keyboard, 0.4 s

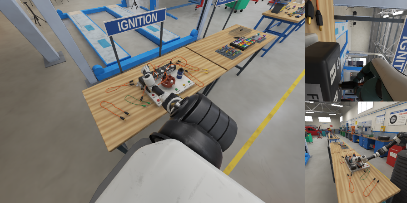R -37 612 766, 40 52 75, -76 -27 59, 0, tips 7 44 121, 15 61 126, 7 45 63, -10 42 56, -22 41 51. Base. Head -52 55. Camera 737, 0 82 57, 100 0 0

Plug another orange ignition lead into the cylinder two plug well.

> d4 f2 s2 k1
